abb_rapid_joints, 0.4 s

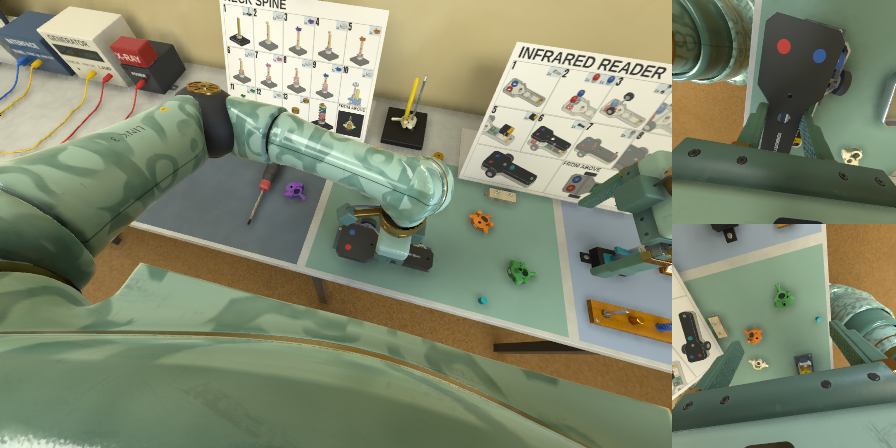R joints 99 74 -95 124 -125 106 -72, 380 -328 1005, 0 0 -100, -100 1 0, 110. L joints 75 8 -95 106 102 -107 43, 329 -32 882, 0 0 -100, 100 -1 0, 42. Torso joints 347. Base. Camera 124 16 1362, 43 11 -90, 25 -97 0
T_ROB_R: MoveAbsJ [98.6,73.5,-95.2,124.5,-124.7,105.8,-72.0], vmax, fine, tool0;
T_ROB_R: g_MoveTo 110.0;
T_ROB_L: MoveAbsJ [75.2,7.7,-95.4,106.2,101.9,-107.3,43.3], vmax, fine, tool0;
T_ROB_L: g_MoveTo 41.5;
Set_torso [346.9];
Set_base [0.0,0.0,0.0];

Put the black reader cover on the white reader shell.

T_ROB_L: MoveAbsJ [71.8,8.0,-94.1,98.2,97.2,-104.3,34.0], vmax, fine, tool0;
T_ROB_L: g_MoveTo 31.3;
